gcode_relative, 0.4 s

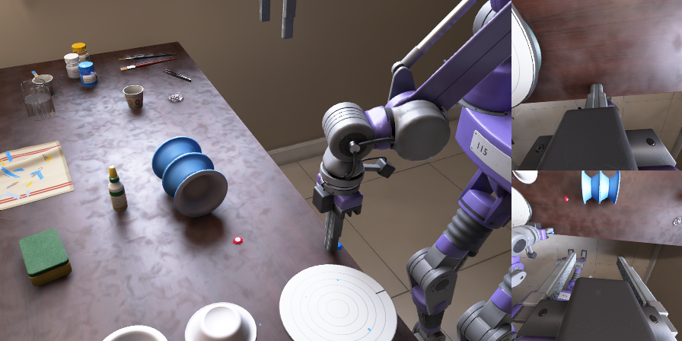R 481 -255 340, 0 0 -100, 0 -100 0, 80. L 475 -9 15, 0 0 -100, 0 -100 0, 0. Camera 848 476 630, -33 -73 -60, -91 41 1

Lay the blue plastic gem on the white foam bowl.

T2 G91 G1 X-6.3 Y0.0 Z-0.1 A0.0 B0.0 C0.0 S0.2
